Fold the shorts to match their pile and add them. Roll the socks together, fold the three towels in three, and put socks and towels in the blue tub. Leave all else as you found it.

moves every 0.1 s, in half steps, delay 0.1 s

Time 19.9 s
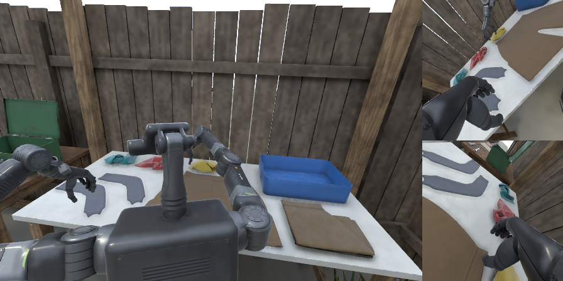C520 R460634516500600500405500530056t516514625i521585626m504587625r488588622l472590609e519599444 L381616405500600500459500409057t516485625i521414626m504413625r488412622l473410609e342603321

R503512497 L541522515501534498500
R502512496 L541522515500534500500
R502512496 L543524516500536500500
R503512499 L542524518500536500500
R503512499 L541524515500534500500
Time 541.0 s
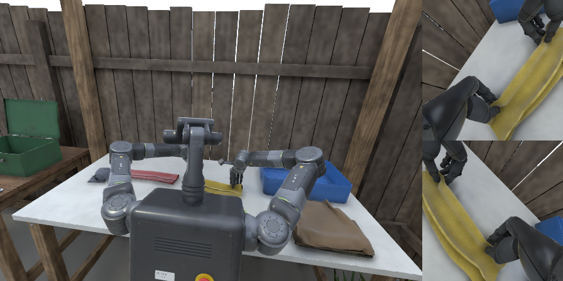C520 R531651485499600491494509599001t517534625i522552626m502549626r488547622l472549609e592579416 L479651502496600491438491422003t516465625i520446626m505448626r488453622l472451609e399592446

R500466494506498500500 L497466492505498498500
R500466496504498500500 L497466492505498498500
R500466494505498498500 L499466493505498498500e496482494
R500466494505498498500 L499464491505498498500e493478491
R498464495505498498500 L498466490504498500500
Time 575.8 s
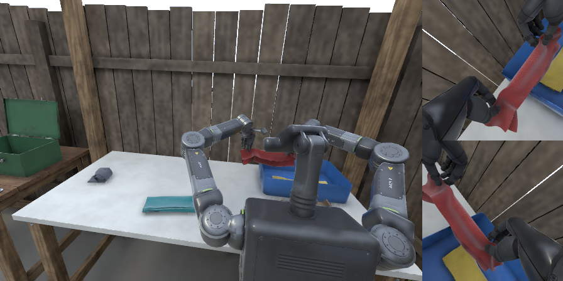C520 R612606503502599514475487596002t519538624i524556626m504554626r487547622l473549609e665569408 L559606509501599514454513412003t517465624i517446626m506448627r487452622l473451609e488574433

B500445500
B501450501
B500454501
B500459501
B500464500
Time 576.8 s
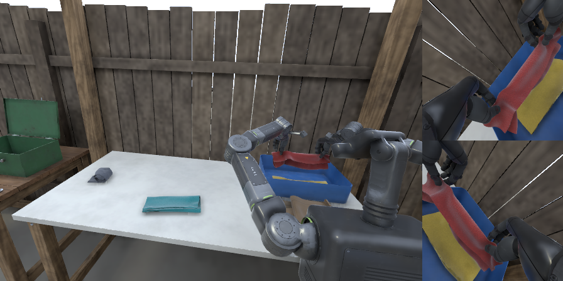C520 R652606498502599514475487596002t519538624i524556626m504554626r487547622l473549609e703569404 L600606504501599514454513412003t517465624i517446626m506448627r487452622l473451609e526574428

hold
hold
hold
hold
hold
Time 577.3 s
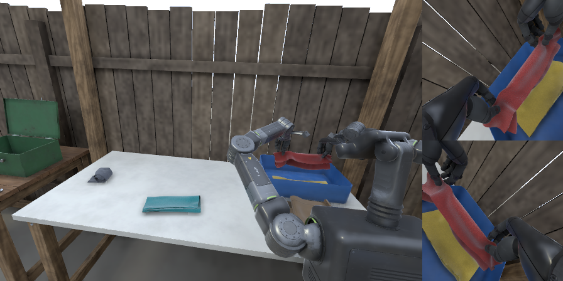C520 R653606498502599514475487596002t519538624i524556626m504554626r487547622l473549609e704569404 L600606504501599514454513412003t517465624i517446626m506448627r487452622l473451609e527574428

hold
R501498498 L501498498
R502502505 L502502505
R506508511 L505508513
R509516519 L509516521
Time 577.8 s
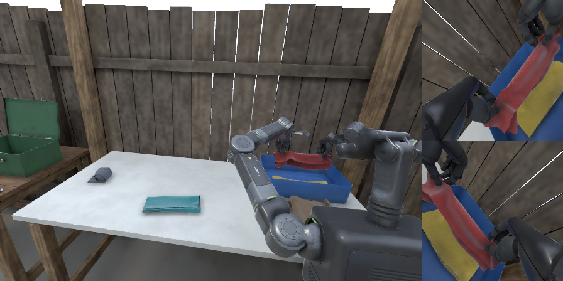C520 R653606498502599514475487596002t519538624i524556626m504554627r487547622l473549609e704570404 L601606504501599514454513412003t517465624i517446626m506448627r487452622l473451609e528574428

R513522525 L513520527500502500500
R514526530 L514524530
R514528530499502502500 L514526530
R513528525 L510530528500500500500
R512530522498500499500 L509532525
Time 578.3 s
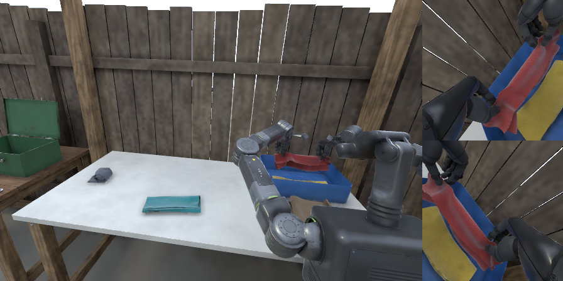C520 R657613506501599513476488596002t519538624i524556626m504554626r487547622l473549609e702575408 L604613512502599513453512412003t517465624i517446626m506448627r487452622l473451609e535579432

R509532519 L509532521500500500500
R508536516 L508532516500502500500
R508536512500502500500 L506536511
R506538507 L505538509500500500500e512518507
R505540504 L502542505e508516506
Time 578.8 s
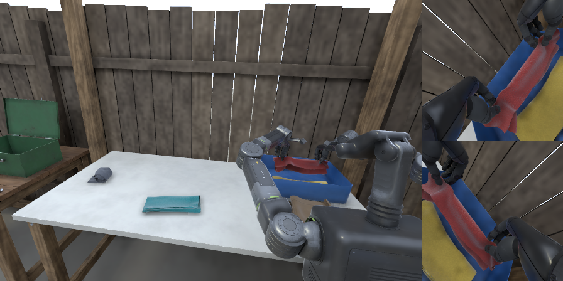C520 R659621511502599512476489596002t519538624i524556626m504554626r487547622l473549609e700580411 L607621517502599512452511413003t517465624i517446626m506448627r487452622l473451609e538584435

R504544502 L503544503
R503544503 L501546503
R503546503 L500546504
R504542506 L502542505
R503538508 L501538507
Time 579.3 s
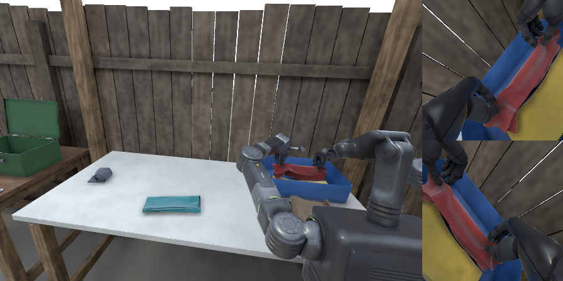C520 R660633512502599512476489597002t519538624i524556626m504554626r487547622l473549609e701585413 L607633519501599512453511413003t517465624i517446626m506448627r487452622l473451609e539589436

R502532516504500500500 L502532516504500500500
R503530523507500499500 L501530524507500499500
R503528529509500499500 L503528529509500499500
R505528530509500499500 L502528531509500499500
R505526530512500498500 L504528532510500498500
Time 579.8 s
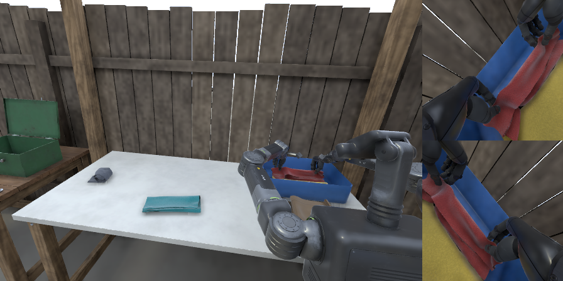C520 R660642517502599515476485596002t518538624i524556626m504554627r487548622l473549609e699591415 L608642524502599515452514413003t517465624i517446626m506448627r487452622l473451609e542595437

R504528528512500498500 L503528529512500498500
R503526525509500499500 L503526525509500499500m499512494
R503526523506500500500 L502524522507500499500
R503520519504500500500 L501520518
R503514514 L499516513504498500500
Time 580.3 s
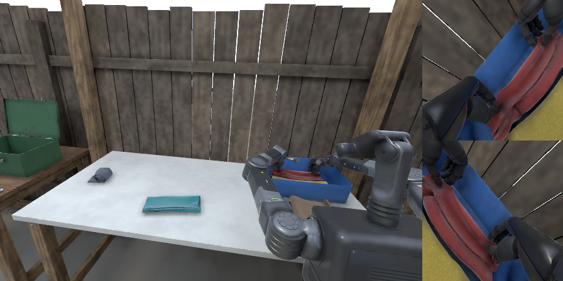C520 R661649525502597523476479595002t519538624i524556626m504555627r487548622l473549609e695598418 L609649532503597522452521415003t517465624i516445626m504448627r487452622l473451609e548602439

R502506505 L500508506
hold
hold
hold
Ri495479491
R499498497503500499500t500524489i496487494m500494495r500506501l498506501 Lt501481493i504511496m501504497r500494500l498494501
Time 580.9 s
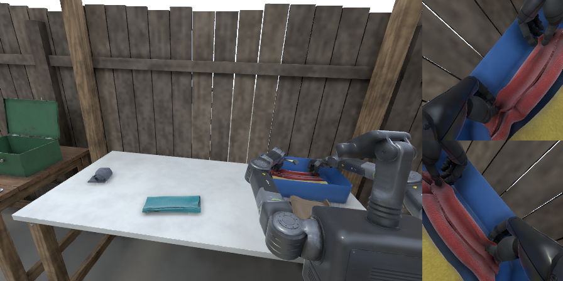C520 R662652528503597524476478594002t519539624i524557626m504555627r487548622l473549609e692600419 L610652534503597524453522415003t517465624i516445626m503448627r487452622l473451609e550604439

Rt497501498i496502498m500508499r500513501l498515501 L499498497t499499498i504496499m500490498r499484501l498486501
Rt495484500i496515499m500516498r499522500l499521500 Lt498513500i503485499m501483499r500477500l499479501
R499496497t497481501i498515499m500515499r500516500 L500496496t497516501i502484500r500483500l501480499
Rt498480501i498514500m500512499r501508499 L500496496503500499500t497516501i501485499m501486500r501492499e500494500
Rt499485500i499505500m500504500r501506499l501507499 Lt498512500i501494499m500494499r501495499l501494499
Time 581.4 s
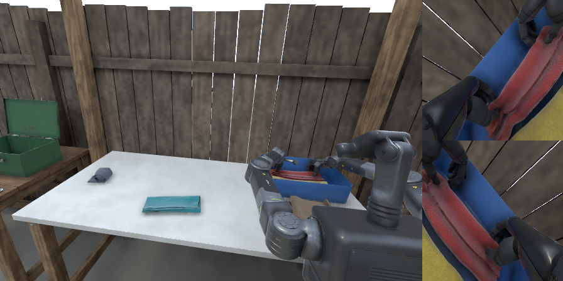C520 R662652528503597525476477594029t515526624i522571625m504571625r487568622l471570610e693600419 L610651535503597524453523415029t515474624i521430626m504432626r487431622l472429610e550603439

R498496495t499489499i500500501 Lt499509499i500499499
Ri500498500r500504500l501503500 L500498496t499507500
Rm500499500
R500498496503500499500t500497501 Lt500504501
Rt500499501 L499498497502500501500t500502501
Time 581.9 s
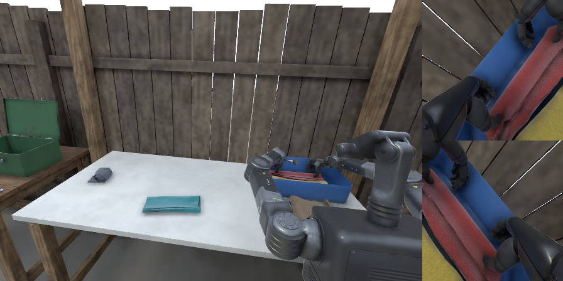C520 R662651528503597525476477594041t515516623i521572625m504573625r487573622l472575609e693599419 L610651534503597525453523415040t514482624i521427625m504427625r488427621l472425609e549602439

Rt500500501 L499496497
R499496497t499501501 Lt500501501
R500490500t499501501 L499490497t500500501i500501500
R499480502502500501500t499502501 L500480500503502499500
R499468502 L499466502t500499500
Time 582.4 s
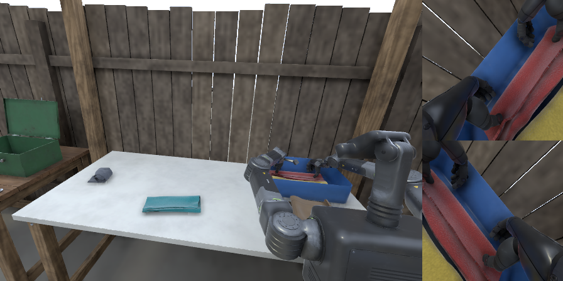C520 R662650528503597525476476594039t515518625i521572625m504572625r488573622l472575609e693599419 L610650534503597525453524415040t515482625i521428625m504427625r488427621l472425609e549602439

R499460502503500499500t500503500 L499458502503500499500t500498500
R499452497 L501452498t500497499
R499450493500500500500 L499452493
R499450487e502476496 L497452486497500501500
R500452480497500501500e505472493 L493452480
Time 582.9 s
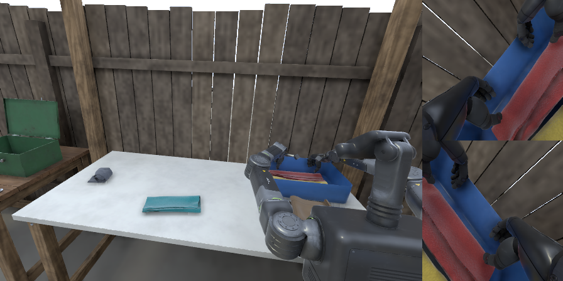C520 R662640528503596526476475594037t515521625i521572625m504572625r488573622l472575609e693594418 L609640535503596527453525415037t515479624i521428625m504427625r488427621l472425609e548597438

R500454474496500500500e508472492 L495454476496500500500
R499456471493500501500e508478492 L491456475494500500500
R495458470493500501500e508480492 L493458471493500501500
R495460470493500501500e505476493 L492460468493500501500
R494462467491500501500 L490462468491500501500
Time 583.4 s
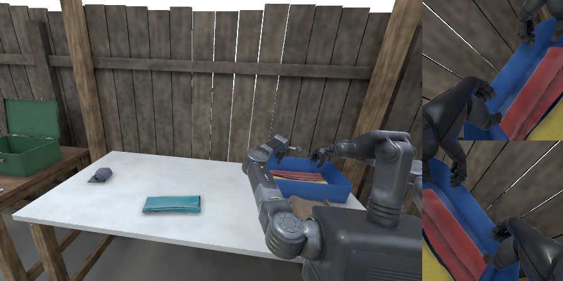C520 R662630523503597523476479595036t515521625i521572625m504572625r488573622l472575609e696588416 L608630530503597522453521414036t515479624i521428625m504427625r488427621l472425609e545591437

R493464465491500501500 L489464465491500501500
R491466464493500501500 L489466465493500501500
R493470465493500501500 L488470467493500501500
R495476470 L491478470
R495484476496500500500 L492484477496500500500e492484494
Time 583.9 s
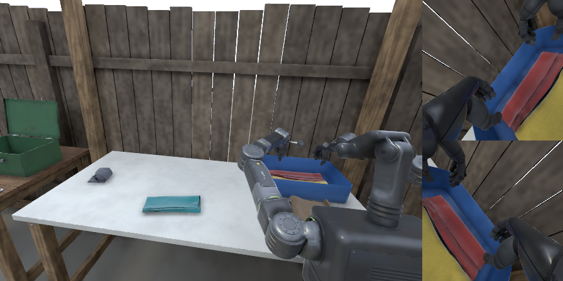C520 R660622514502599516477485596036t515521625i521572625m504572625r488573622l472575609e699581412 L606622522502599516453515413036t515479624i521428625m504427625r488427621l472425609e539586435

L497492486e499492497
R498496495 Le504496500
L499498497
R499496497
hold
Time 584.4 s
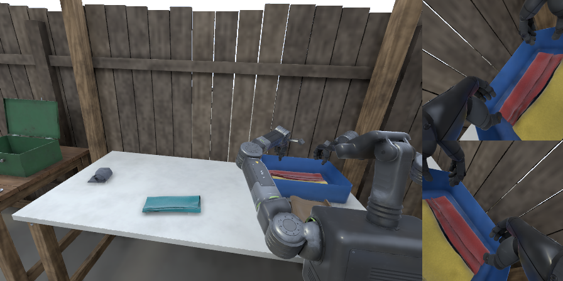C520 R660620512502599514477487596036t515521625i521572625m504572625r488573622l472575609e700579411 L605620519502599514453513413036t515479624i521428625m504427625r488427621l472425609e538583434

hold
hold
B499503500
B498510500
B496518500
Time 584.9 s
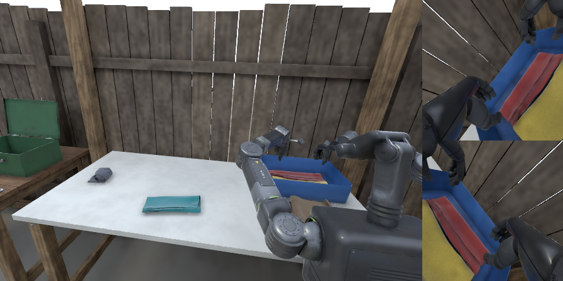C520 R659621512501599514477487596036t515521625i521572625m504572625r488573622l472575609e699579411 L604620519501599514453513413036t515479624i521428625m504427625r488427621l472425609e536583434

B495525500
B494531500
B492538500
B491544500
B489550499
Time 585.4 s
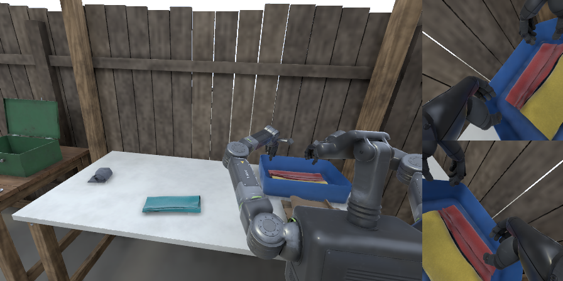C520 R641620510502599514477487596036t515521625i521572625m504572625r488573622l472575609e681579409 L586620517501599514453513413036t515479624i521428625m504427625r488427621l472425609e518583432

B488555499
B488559500
B487563500
B486567500
B485569500
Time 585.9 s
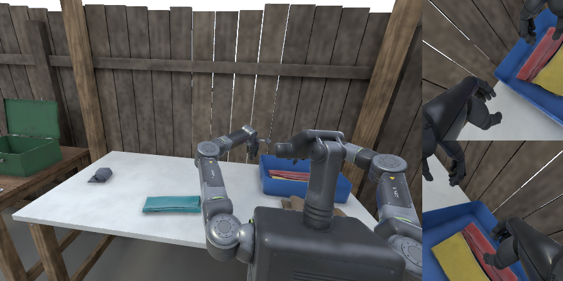C520 R613620508502599514477487596036t515521625i521572625m504572625r488573622l472575609e656579407 L558620515501599514452513413036t515479624i521428625m504427625r488427621l472425609e494583431

B485572500
B484574499
B485574499
B485574500
B485573500
